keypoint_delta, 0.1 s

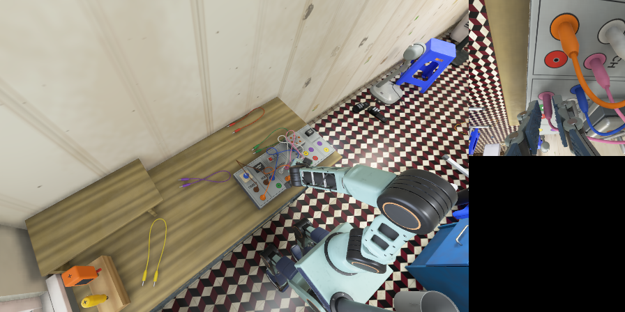R 365 880 424, 40 77 50, -83 8 55, 20. Base. Camera 952, 4 88 47, 100 -4 0

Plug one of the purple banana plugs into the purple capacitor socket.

R500498499505500497495500503 B500500500
